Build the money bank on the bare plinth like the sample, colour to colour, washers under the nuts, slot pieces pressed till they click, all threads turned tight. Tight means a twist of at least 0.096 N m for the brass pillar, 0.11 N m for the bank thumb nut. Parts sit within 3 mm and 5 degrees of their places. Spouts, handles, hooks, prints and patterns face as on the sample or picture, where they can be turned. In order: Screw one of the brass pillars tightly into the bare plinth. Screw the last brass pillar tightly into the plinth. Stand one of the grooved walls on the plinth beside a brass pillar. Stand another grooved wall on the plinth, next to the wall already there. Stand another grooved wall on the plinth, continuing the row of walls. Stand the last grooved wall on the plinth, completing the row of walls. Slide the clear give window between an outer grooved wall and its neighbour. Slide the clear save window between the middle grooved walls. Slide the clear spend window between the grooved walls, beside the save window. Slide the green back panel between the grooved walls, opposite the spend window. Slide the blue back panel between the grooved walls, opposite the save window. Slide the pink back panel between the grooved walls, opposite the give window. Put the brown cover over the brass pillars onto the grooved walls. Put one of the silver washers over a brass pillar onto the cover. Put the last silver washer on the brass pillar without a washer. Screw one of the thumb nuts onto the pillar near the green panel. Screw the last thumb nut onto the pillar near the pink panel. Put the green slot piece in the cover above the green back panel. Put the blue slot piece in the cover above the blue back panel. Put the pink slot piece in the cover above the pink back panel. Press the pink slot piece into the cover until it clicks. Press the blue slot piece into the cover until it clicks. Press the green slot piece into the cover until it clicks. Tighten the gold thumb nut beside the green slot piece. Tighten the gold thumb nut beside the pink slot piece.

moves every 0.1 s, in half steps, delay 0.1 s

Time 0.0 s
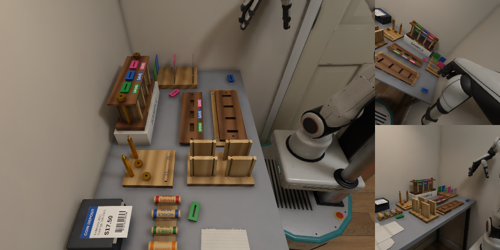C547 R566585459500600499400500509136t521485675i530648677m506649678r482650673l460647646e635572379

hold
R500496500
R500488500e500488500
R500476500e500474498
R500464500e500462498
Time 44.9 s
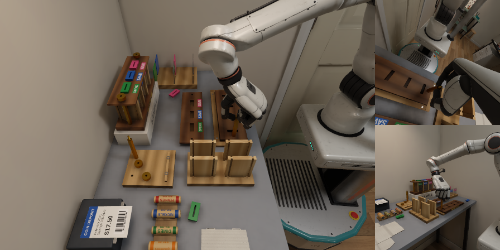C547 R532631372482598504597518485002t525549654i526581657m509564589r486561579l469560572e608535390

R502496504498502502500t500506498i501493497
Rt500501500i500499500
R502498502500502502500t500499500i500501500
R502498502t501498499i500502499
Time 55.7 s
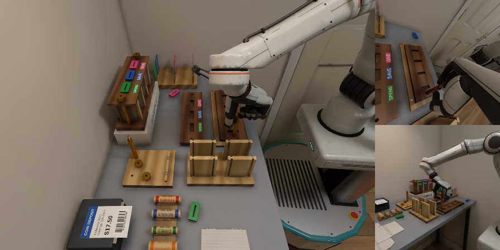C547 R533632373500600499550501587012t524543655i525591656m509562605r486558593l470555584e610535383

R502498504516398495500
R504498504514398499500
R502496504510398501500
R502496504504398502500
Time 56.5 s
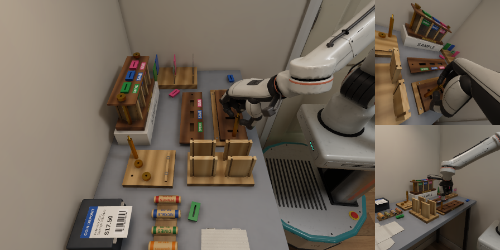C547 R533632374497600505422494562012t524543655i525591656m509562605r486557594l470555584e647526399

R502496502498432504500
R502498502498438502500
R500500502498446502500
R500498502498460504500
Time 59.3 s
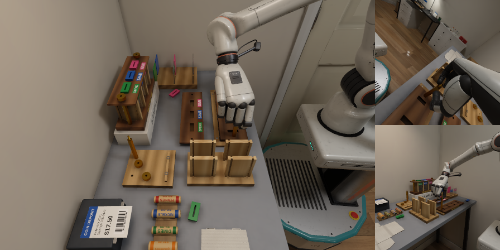C547 R532631372501600493531493405012t524543655i525591656m509562605r486557594l470555584e613532401

hold
R504500502502498498500
hold
hold
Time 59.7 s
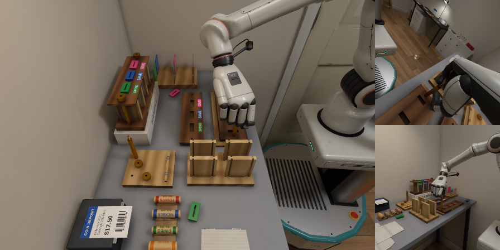C547 R532631372503600494535493407012t524543655i525591656m509562605r486557594l470555584e611533400

Rt500505500i500495500
R502500502500502500500
Ri500495500
Rt500502500i500495500
Rt500502500i501495500
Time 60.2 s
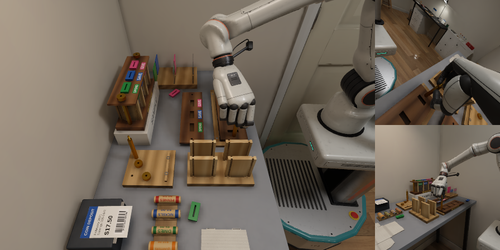C547 R532632372503600494535493406004t524548655i525585657m509562605r486557594l470555584e611533400

Rt500503500i501495500
R502498500500508500500t500503500i500498500
R502498500500520500500t500499500
R502498502500538500500t501507496i501493496m500500498r500501498l500500498
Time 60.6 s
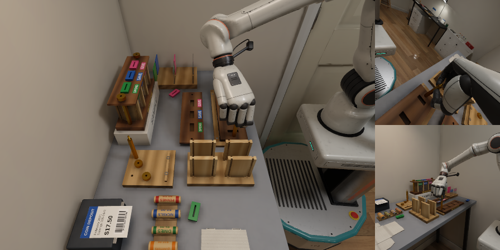C547 R532632372503600494530493405001t524550655i526582657m509562605r486557594l470555584e613532401

R502498504500558500500t502514493i503486492m500499495r500500496l500500496
R504498504500576502500t503519491i504483490r500500496l501501496
R504496504500590504500m500500495r500500496l501501496
R506496504500594504500i501483490m500500495r500500496l501501496
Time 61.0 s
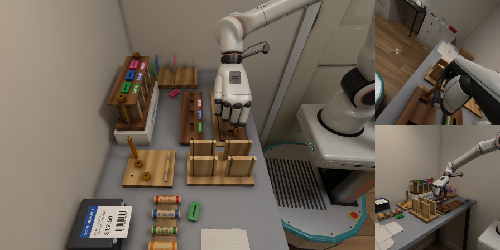C547 R531632373501600494482494402000t524551654i530580656m509561601r486557590l470556580e630527400

R506496502500584504500t503518491i498483490m500500496r500500496
R504496502500576504500m500500496r500501496l500501497
R502496502500562504500t503518491m500500496r500501496l500501497
R502496502502546504500m500500496r499501496l500501497
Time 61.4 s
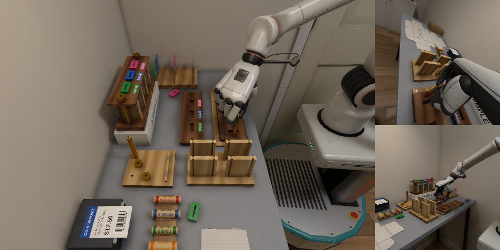C547 R532632373497600495429494430000t524551654i526580656m509561595r486557585l470557576e649526398

R502496500502536502500m500501496r499501497l500501497
R502498500502532502500
R502498500502532502500m500502498r500502498l500501499
R502498502502534500500
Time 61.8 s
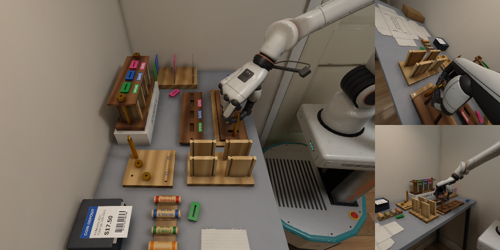C547 R532632374495600497412494453000t524551654i526580656m509562590r486558581l469559573e657527398

R502498502500532500500
R502498500500528502500r499502499
R502498500502526502500
R502498500502526500500
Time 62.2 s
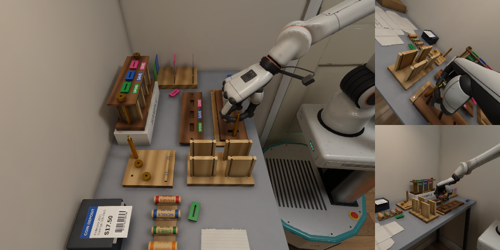C547 R532632374494600498403494475000t524551654i526580656m509564589r486561580l469559572e661527400

R502498500502526500500
R502498502502526500500
R500498502500526500500
R500498502500526500500
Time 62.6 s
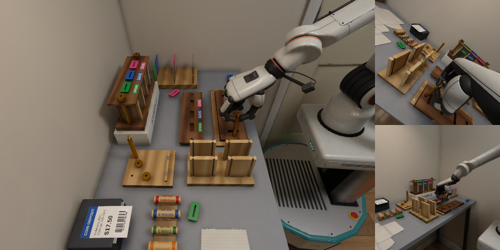C547 R532632374494600499400494494000t524551654i526580656m509564589r485561580l469559572e662527402

R502498500502530500500
R500498500502538500500
R500498502502542500500
R500498502502544500500
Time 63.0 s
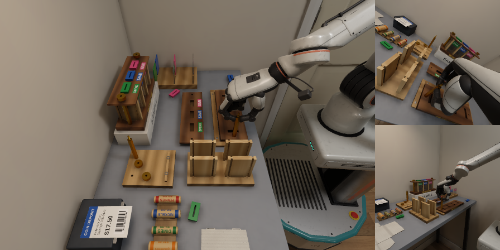C547 R533632374494600501402494520000t524551654i526580656m509564589r485561580l469559572e659527403

R500496502502546500500
R500496500500558500500
R502498500500574498500
R502498500502586498500
